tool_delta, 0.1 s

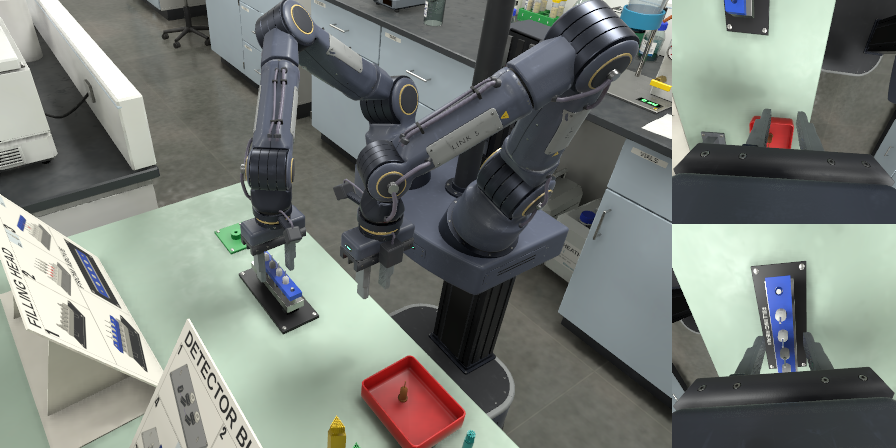R -100 703 772, 0 100 0, -83 0 -55, 50. L 77 626 650, 0 100 0, 83 0 55, 34. Base. Camera 778, 1 61 79, 100 -2 0

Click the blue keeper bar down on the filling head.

R501500500501500500500 L500500500 B500500500
